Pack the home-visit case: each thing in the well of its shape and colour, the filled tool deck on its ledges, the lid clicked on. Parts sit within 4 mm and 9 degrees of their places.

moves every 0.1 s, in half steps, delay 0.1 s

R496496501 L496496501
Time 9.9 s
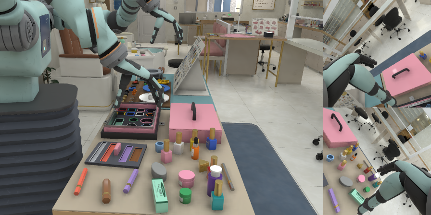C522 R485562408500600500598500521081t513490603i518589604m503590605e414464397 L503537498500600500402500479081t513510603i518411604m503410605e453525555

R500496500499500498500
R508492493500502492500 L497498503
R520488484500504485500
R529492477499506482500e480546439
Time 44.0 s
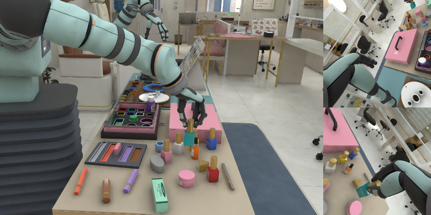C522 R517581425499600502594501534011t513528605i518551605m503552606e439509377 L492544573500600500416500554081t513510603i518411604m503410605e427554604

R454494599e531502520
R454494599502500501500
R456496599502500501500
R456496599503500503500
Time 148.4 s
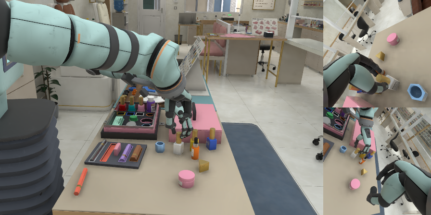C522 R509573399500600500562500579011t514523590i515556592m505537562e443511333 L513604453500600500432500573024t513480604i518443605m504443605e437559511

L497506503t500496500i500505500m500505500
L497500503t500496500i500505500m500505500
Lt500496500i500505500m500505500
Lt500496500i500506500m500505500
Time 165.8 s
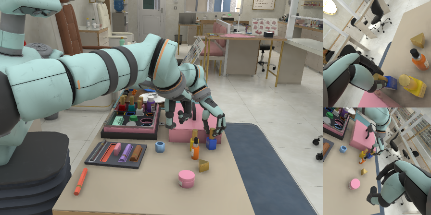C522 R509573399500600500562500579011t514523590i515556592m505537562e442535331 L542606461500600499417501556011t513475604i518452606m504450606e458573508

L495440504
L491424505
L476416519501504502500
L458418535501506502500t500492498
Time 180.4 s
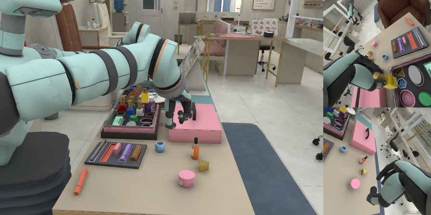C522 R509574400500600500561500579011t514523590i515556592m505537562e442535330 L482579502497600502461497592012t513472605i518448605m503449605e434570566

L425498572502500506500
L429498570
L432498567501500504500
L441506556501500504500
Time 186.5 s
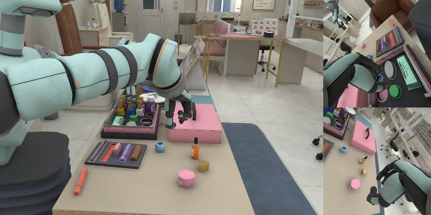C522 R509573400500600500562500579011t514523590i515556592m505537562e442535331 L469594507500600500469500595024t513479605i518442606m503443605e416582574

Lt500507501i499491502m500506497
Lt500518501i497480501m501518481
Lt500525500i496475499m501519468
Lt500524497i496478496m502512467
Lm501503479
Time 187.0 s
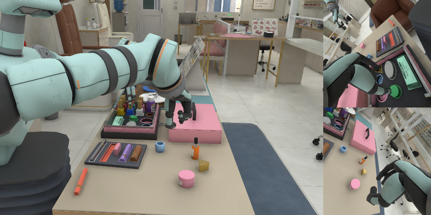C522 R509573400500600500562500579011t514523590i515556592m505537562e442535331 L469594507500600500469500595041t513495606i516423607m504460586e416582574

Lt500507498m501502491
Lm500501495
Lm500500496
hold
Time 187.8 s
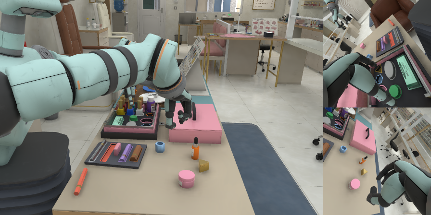C522 R509574400500600500562500579011t514523590i515556592m505537562e442535331 L469594507500600500469500595059t513510603i513414605m505463562e415577576

Le489436513
Le495458506
hold
hold
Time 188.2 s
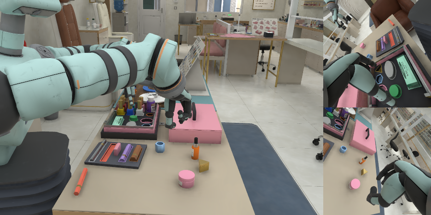C522 R509573400500600500562500579011t514523590i515556592m505537562e442535331 L469594507500600500469500595059t513510603i513414605m505463562e412563579

L499496498i499501500
L505486488500502500500t500494501i500507500
L513476473500506500500t500489501i500511500
L526480453500508500500t500487501i500509500
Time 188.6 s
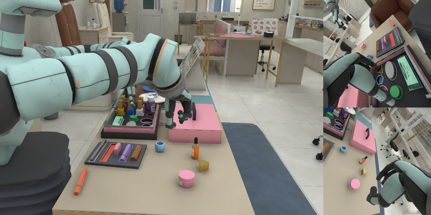C522 R509573400500600500562500579011t514523590i515556592m505537562e442535331 L469593506500600500469500595056t513509604i513417606m505463562e414563579

L536488438502508499500t500488500i500503499
L542492423500510500500t500495500i500504500
L547498416499512498500t500495500i500504500
L548504413499512498500t500496500i500505500
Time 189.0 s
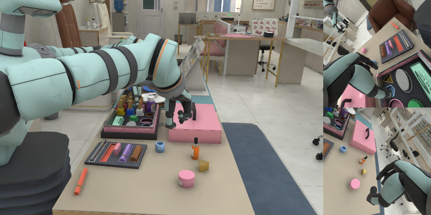C522 R509573400500600500562500579011t514523590i515556592m505537562e442535331 L477590493499600500476499597038t513495605i513426605m505463562e429564570

L548508413499512498500t501486499i501513499m500500498
L547514416499512498500t500501500i500501500m500501500
L545522418499510498500t500502500i500497500m500500501
L542532423499510496500m500500501
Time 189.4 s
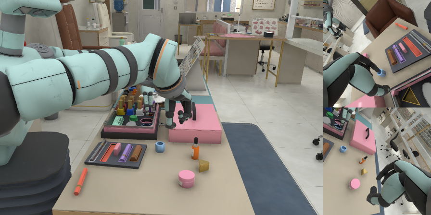C522 R509573399500600500562500579011t514523590i515556592m505537562e442535331 L488593473499600501486499599025t513487604i513436605m505463561e445567553

L538540431497510497500
L529542448497508497500
L519544465499504498500
L510538483
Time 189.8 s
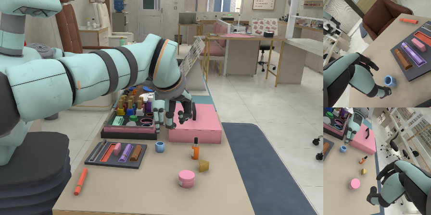C522 R509574399500600500562500579011t514523590i515556592m505537562e442535331 L497602458499600500493500600032t513492605i513430605m505463562e453572537

L502528493
L500514500
L499502502499500498500
hold
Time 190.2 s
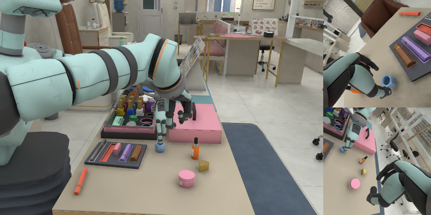C522 R509573399500600500561500579011t514523590i515556592m505537562e442535331 L499608456500600500494500600032t513492605i513430605m505463562e454576534

hold
hold
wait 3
L497506503t500494500i500505500
L497514503
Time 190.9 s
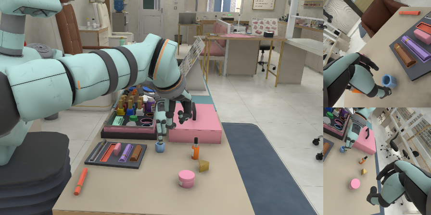C522 R509573399500600500562500579011t514523590i515556592m505537562e442535331 L499609456500600500494500600032t513492605i513430605m505463562e453576534

L496518501t500494500i500505500
L496520501t500496500i500505500
L499518502t500496500i500505500
L499512502t499496500i499504500
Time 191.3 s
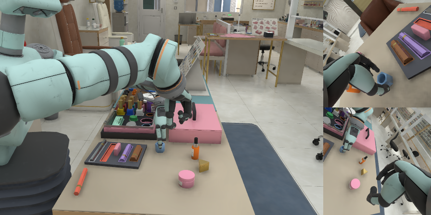C522 R509573399500600500561500579011t514523590i515556592m505537562e442535331 L499613456500600500494500600022t513485605i513437605m505463562e453578534

Lt499496500i499504500
Lt500496500i500505500
Lt500495500i500505500
Lt500495500i500505500
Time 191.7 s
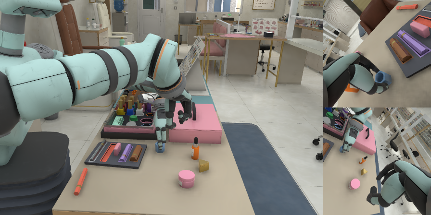C522 R509573399500600500561500579011t514523590i515556592m505537562e442535331 L499615456500600500494500600016t513481605i513442605m505463562e452580534

Lt500497499i500503499
Lt500493498i501508498m500500498
Lt501488496i502513496m500500497
Lt501487496
Lt501486497i502513497m500500497
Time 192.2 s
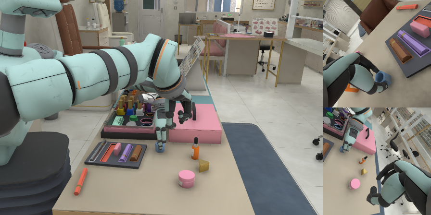C522 R509574399500600500562500579011t514523590i515556592m505537562e442535331 L499615456500600500494500600013t513479604i513443605m505463561e452580534

Li502513496
Lt501487497m499501497
Lm499502498
Lm499502498
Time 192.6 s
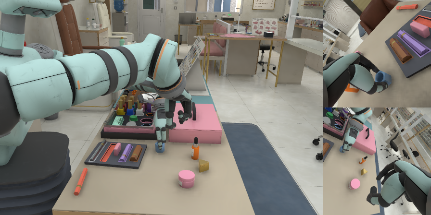C522 R509573399500600500561500579011t514523590i515556592m505537562e442535331 L499615456500600500494500600013t513479604i513444605m505463557e452580534

Lm500502498
Lm500501498
Lm500501498
hold
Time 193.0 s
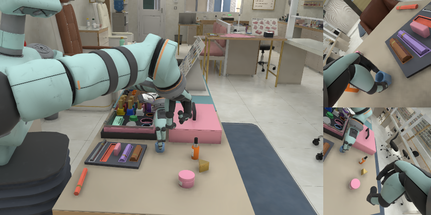C522 R509573399500600500562500579011t514523590i515556592m505537562e442535331 L499615456500600500494500600012t513479604i513444605m504466555e452580534

hold
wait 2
L496482501
L495464506
L492452521500502500500
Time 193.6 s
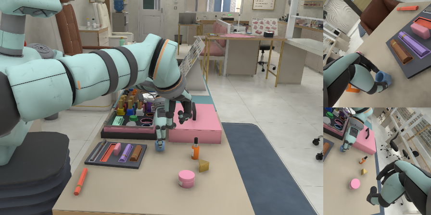C522 R509574399500600500561500579011t514523590i515556592m505537562e442535331 L499612456500600500494500600011t513479604i513444605m504466554e453579534

L486446539502504501500
L478450560505506503500
L473460581507506504500
L470470592507506504500
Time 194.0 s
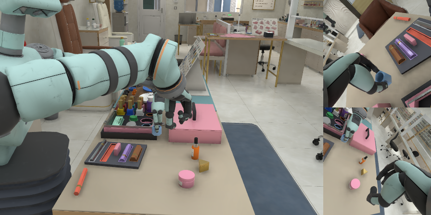C522 R509574399500600500561500579011t514523590i515556592m505537562e442535331 L495602466499600503497497600011t513479604i513444605m504466554e451573541

L469480594508508506500
L469490594508508506500
L471500587507506504500
L476518569506506505500
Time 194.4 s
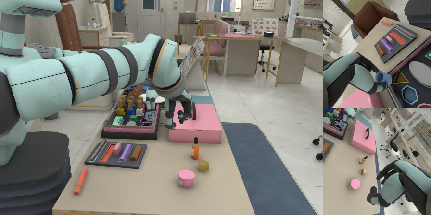C522 R509573399500600500561500579011t514523590i515556592m505537562e442535330 L489599487497600508502492600011t513479604i513444605m504466554e444568555

L484532546
L492534523502502501500
L496528507
L496514501
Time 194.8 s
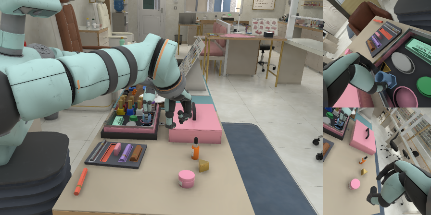C522 R509573400500600500562500579011t514523590i515556592m505537562e442535330 L486606495496599510504490599011t513479604i513444605m504466554e438571561

hold
hold
L498502501501500502500
L498508501
L498508501
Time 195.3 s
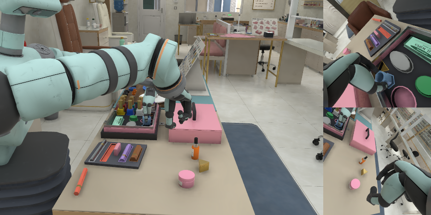C522 R509573399500600500561500579011t514523590i515556592m505537562e442535331 L486608495495599511505489599011t513479604i513444605m504466554e438572561

L498504501
L499502498
hold
L498500501496500499500
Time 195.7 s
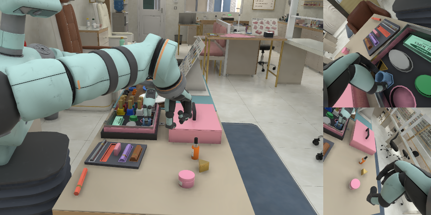C522 R509573400500600500561500579011t514523590i515556592m505537562e442535331 L486610495495599511505489599011t513479604i513444605m504466554e438573560

L497502503493500496500
L495502506490500493500
L494500508488500493500
L495500506
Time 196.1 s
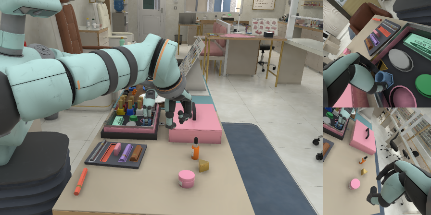C522 R509573399500600500561500579011t514523590i515556592m505537562e442535331 L486611495497600506504494600011t513479604i513444605m504466554e436575562

hold
hold
hold
hold
hold
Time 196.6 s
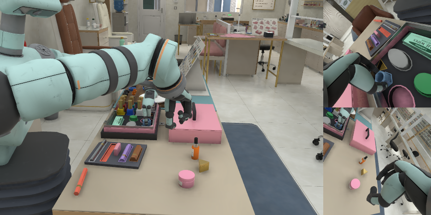C522 R509573399500600500562500579011t514523590i515556592m505537562e442535331 L486611496499600503504497600011t513479604i513444605m504466554e435577563

L496498499
hold
hold
hold
L498506501t501493498i501507498
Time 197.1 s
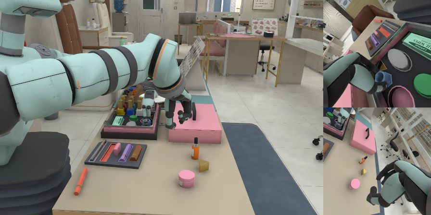C522 R509573399500600500562500579011t514523590i515556592m505537562e442535331 L486611495499600503504497600011t513479604i513444605m504466554e435577563

L498512501t501500500i500501500
L498508501t500501500i500499500
Lt500501500i500498500
Lt500502500i500498500
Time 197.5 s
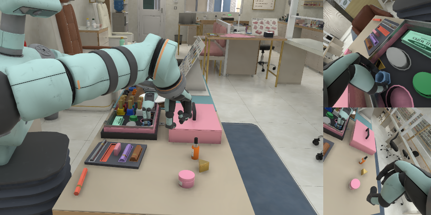C522 R509573400500600500562500579011t514523590i515556592m505537562e442535331 L486613495498600503504497600014t513481604i513442605m504466554e434578562

L498492501t500503500i500498500
L498480501t500507500i500493500m500499503
L499468498m501498506
L507456488498494499500t500504500
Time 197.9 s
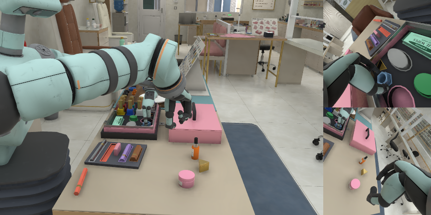C522 R509573400500600500561500579011t514523590i515556592m505537562e442535331 L486611495499600503504497600021t513485604i513437605m504466555e435577562

L517448472496490499500m500498505
L532448451496482499500
L545454433494476500500m500499503
L552466421493472498500
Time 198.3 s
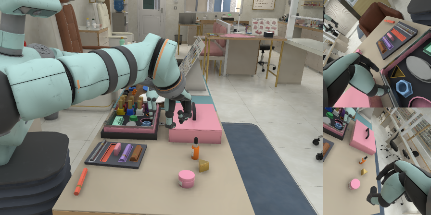C522 R509573400500600500562500579011t514523590i515556592m505537562e442535331 L492601487499600500494500600026t513488604i513434605m505464561e440572559

L555478416493470496500
L556488413491468496500
L556492413491468496500
L556496413492468494500
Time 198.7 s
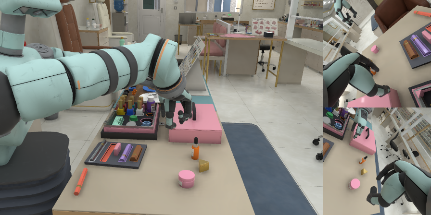C522 R509574399500600500562500579011t514523590i515556592m505537562e442535331 L505597468500600495472505596027t513488604i513434605m505463562e449570546

L556498413492468494500
L554500414492468494500
L554504414493468491500
L553512416493470491500
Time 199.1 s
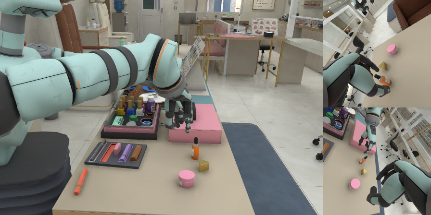C522 R509574399500600500562500579011t514523590i515556592m505537562e442535331 L518597449504599490450510586027t513488604i513434605m505463563e456569529

L548522422493472491500
L540532436496476493500
L529536454496482493500
L516534475496488495500
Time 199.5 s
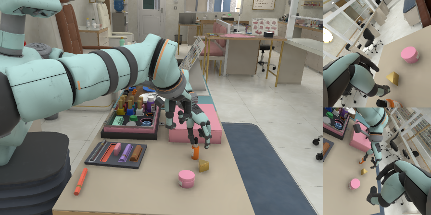C522 R509574399500600500562500579011t514523590i515556592m505537562e442535331 L528603433509599488435515575027t513488604i513434605m505463563e459569510

L505528488499494496500
L499516496
hold
hold
